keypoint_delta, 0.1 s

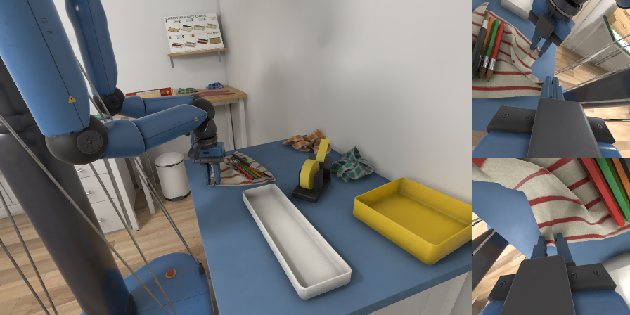R -113 383 667, 1 100 -1, 99 -1 -12, 23. L -180 312 803, 6 50 -87, -90 -34 -26, 2. Base. Camera 397, -4 42 91, 100 10 0

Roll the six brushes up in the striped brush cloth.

R500501500 L500500500504501501496498499 B500500500
